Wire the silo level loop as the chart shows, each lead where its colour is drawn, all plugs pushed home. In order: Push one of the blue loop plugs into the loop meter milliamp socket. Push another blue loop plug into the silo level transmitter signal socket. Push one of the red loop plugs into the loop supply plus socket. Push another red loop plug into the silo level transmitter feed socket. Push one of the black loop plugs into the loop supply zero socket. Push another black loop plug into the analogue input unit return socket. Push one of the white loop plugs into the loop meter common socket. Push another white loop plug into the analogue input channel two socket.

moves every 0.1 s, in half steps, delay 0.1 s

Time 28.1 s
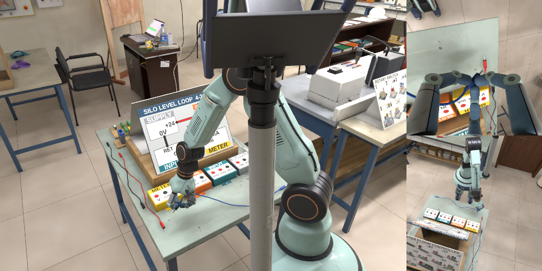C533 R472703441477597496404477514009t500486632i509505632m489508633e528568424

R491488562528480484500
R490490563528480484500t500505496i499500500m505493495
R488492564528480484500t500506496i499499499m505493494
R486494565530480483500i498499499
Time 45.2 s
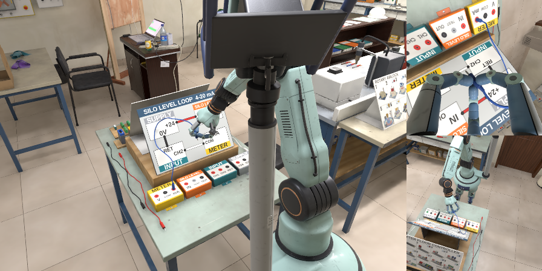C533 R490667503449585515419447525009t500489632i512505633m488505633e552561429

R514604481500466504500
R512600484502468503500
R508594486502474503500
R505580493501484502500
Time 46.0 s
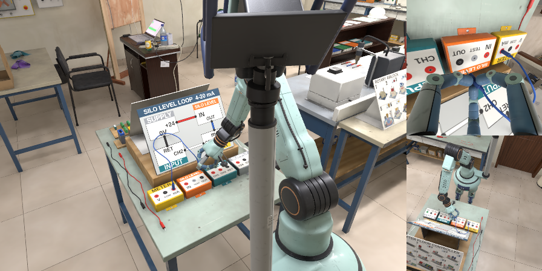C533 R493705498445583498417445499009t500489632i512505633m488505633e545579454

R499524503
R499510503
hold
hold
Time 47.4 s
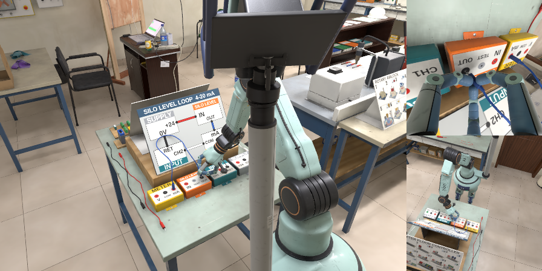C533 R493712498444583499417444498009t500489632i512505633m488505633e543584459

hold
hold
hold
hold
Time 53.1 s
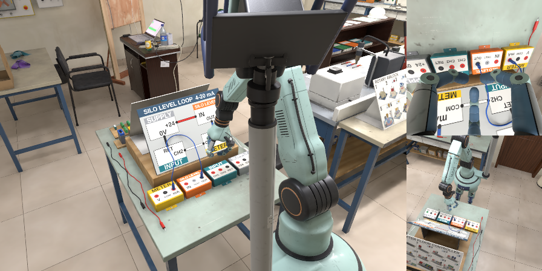C533 R507683493481598499402481504023t500481633i517510633m483510633e549564434

R457498455491516484500
R441498444490522483500
R431500438488526479500
R426504434487526477500
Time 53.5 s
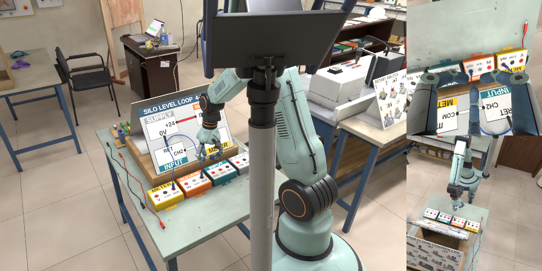C533 R498681482491599495402492518023t500481633i517510633m483510633e544564431

R423508436487528477500
R422508438487528477500
R423512440487528477500
R424520442487528477500
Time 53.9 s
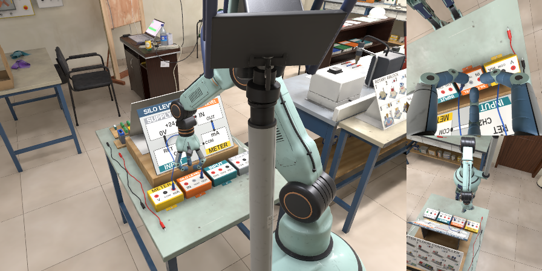C533 R484682470505599487407509536023t500481633i517510633m483510633e532570432

R431530447487528477500
R438540455487528477500
R444552461487528480500
R449562467487526480500
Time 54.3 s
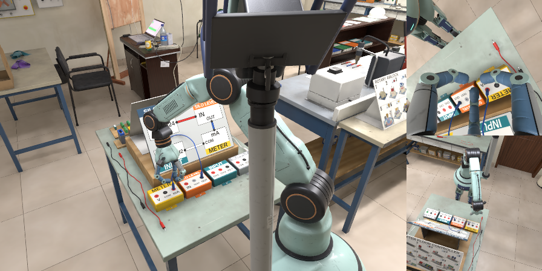C533 R467689456520594474422531554023t500481633i517510633m483510633e516581434

R458574473487526477500
R463582479488528479500
R471584484489526481500
R475580489490524483500
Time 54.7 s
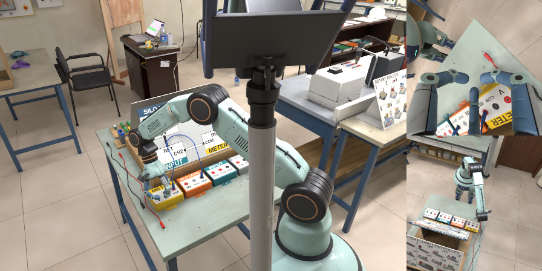C533 R457704449529587460441549564023t500481633i517510633m483510633e502600439

R482560492493518488500
R490536494496510493500
R496516497
hold
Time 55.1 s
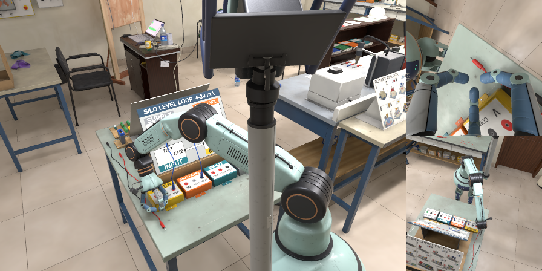C533 R453717446532581451456558568023t500481633i517510633m483510633e496616442

R500500500
hold
hold
R501508490500502500500
R506518478
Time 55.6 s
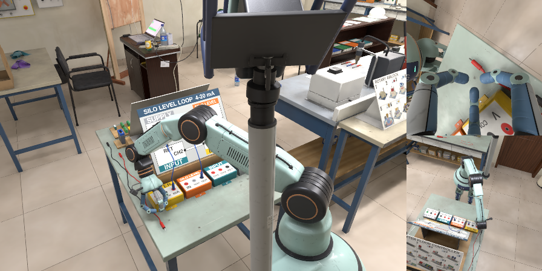C533 R453718446532581451456558568023t500481633i517510633m483510633e495617442

R510530465497504499500
R510538460497506499500
R507540471
R504536486
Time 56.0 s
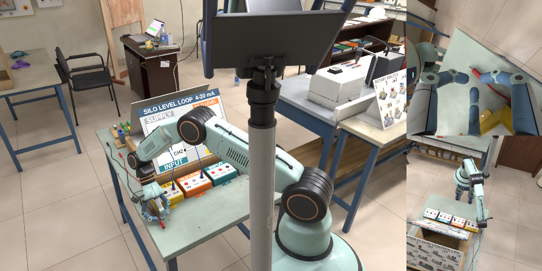C533 R455724440531580449459559569023t500481633i517510633m483510633e494617441

R501526497
R500514500
R500510500
Rt500505500i495500501m504499501
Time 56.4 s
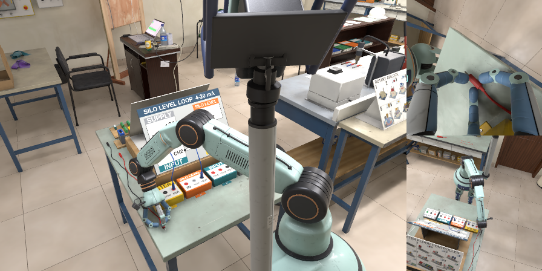C533 R455729438530581449459559569022t500481633i517508632m483508632e493620441

hold
Ri495500501m505500501
Rt500504500i494500500m505500500
Rt500504500i494500500m505500500
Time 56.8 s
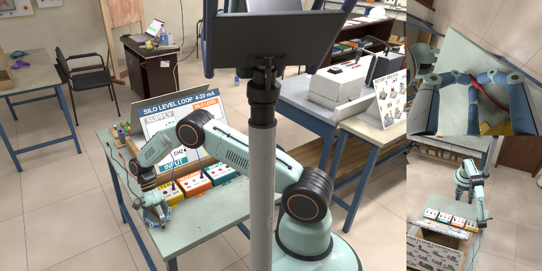C533 R455729438530581449459559569014t500485633i514505633m485506633e493620441

Rt500504500i495500500m505500500
Rt500500499i498501499m502501499
Rt500502498i495499496m505499496
hold
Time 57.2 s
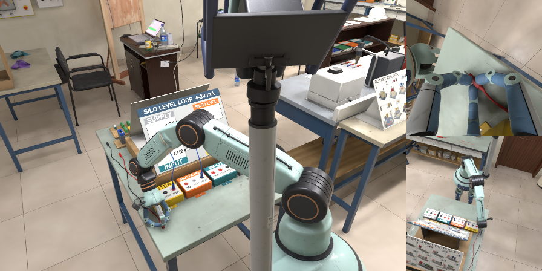C533 R455729438530581449459559569010t500487633i511505634m488505633e493620441

R502498499i494499496m506499496
R502486499t500502499
R502464499
R500448500i493499496
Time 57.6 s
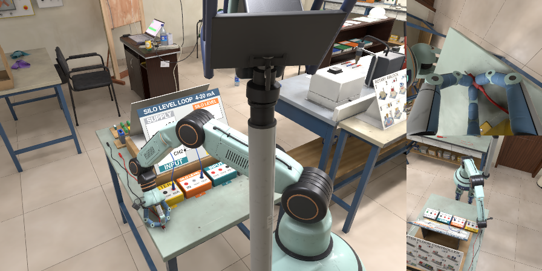C533 R455728438530581449459559569009t500488631i512504633m488505632e494619441

R500452500
R500466500
R500482500t500500501
Rm507499496
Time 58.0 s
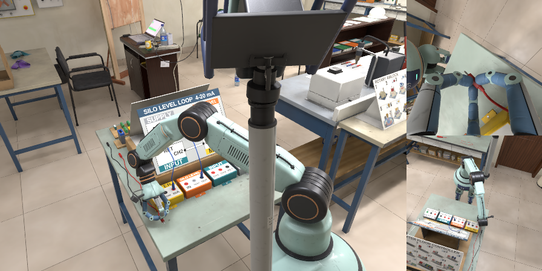C533 R455719438530581449459559569009t500489631i512504633m488505632e496612440

R500500500
hold
hold
Ri493499495
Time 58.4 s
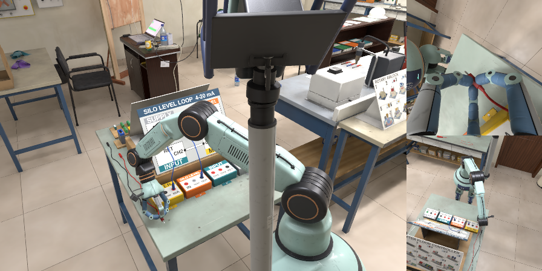C533 R455718438530580449459559569009t500489631i512504633m488505632e496612440

hold
R501498497
R505490493500498500500
R509480483501496502500
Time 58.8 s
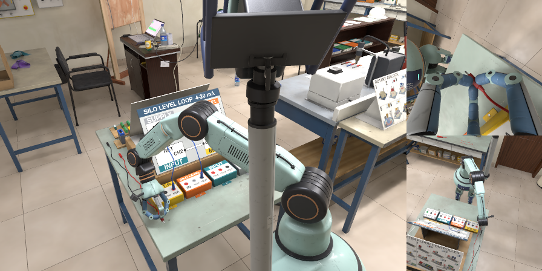C533 R455718438530580449459559569009t500489631i512504632m488505632e496612439

R518460467503492501500
R526442453503490501500
R531430446501488502500
R534424442501486502500
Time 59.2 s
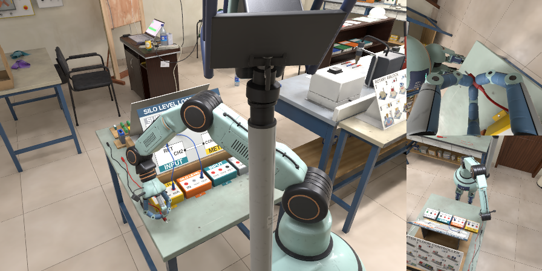C533 R460707429532582452454558567009t500489631i512504632m488505632e499601434

R536420441502486499500
R535416444502486499500i492499495
R534414451500488500500
R533408456499490498500
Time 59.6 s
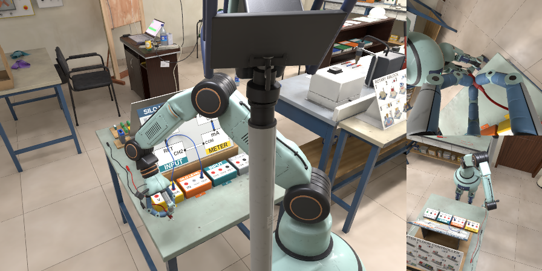C533 R468690417536583457446556563009t500489631i512504632m488505632e507584425

R531408465499492498500
R530404472499492498500
R529402479498494497500
R528400484
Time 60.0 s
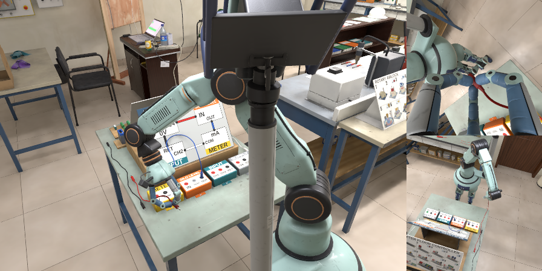C533 R474672410538583459443556560009t500489631i512504632m488505632e520571417

R525400488496498497500m507499495
R527398492495496496500
R532402496497494495500
R539406501498494497500
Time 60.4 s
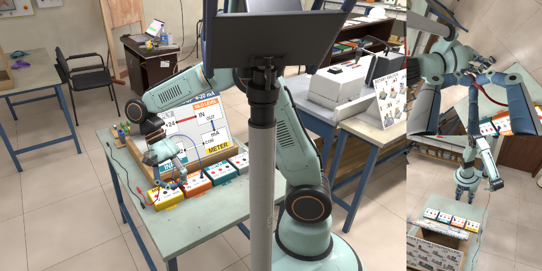C533 R480649407541582459442558558009t500489631i512505632m488505632e532563413

R552412510499492498500
R565424521499488498500
R576438533499484498500
R580454540500482500500i491499495
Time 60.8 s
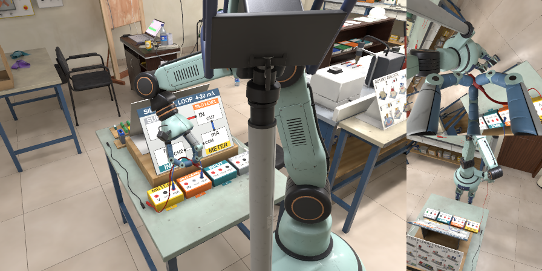C533 R494628410544581462438558553009t500489631i512505632m488505632e545557410

R585468546500480500500t500499501
R588478551503480501500
R588486554503478501500
R587492557502476503500m508499495
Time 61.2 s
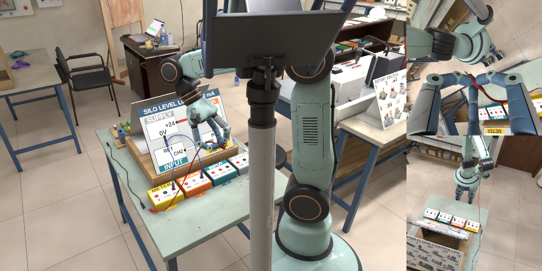C533 R510622420547582468431557545009t500488632i511505632m487506632e560554406

R588502559502474503500
R586510560505474504500
R582520560504472507500
R579528563504470507500
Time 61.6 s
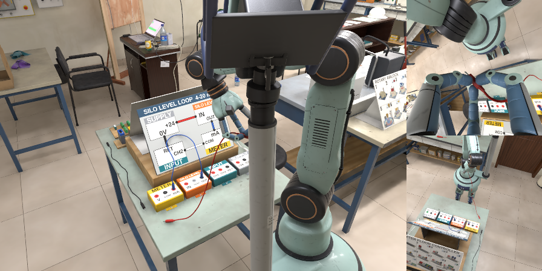C533 R532623434549585479421553531010t500488632i511505632m487506632e571553400

R572536567505472509500
R560544570505474513500
R547554579505478520500i492499494
R532560581505482525500
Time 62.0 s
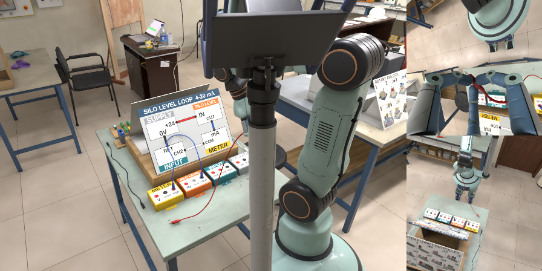C533 R547631449543590490412544516010t500488632i511505632m487506632e575553392

R517566584506486527500
R506568584505490529500
R499570583504494532500
R494572584504494532500t500501500
